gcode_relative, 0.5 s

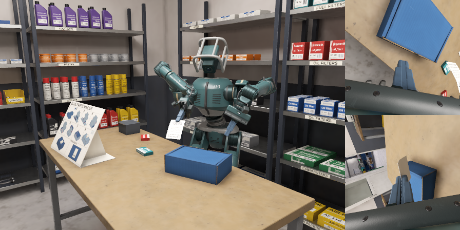R 604 -2 991, 84 -4 -54, -54 -4 -84, 0. L 651 265 963, 24 -41 -88, 8 -90 44, 0. Base. Camera 1865 552 1303, -89 -41 -20, -42 91 -1

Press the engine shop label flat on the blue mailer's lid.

T1 G91 G1 X0.0 Y0.0 Z0.0 A0.0 B0.0 C0.0 S0.0
T2 G91 G1 X0.0 Y0.0 Z0.0 A0.0 B0.0 C0.0 S0.4
M100 (base) 42.1 76.7 -4.3
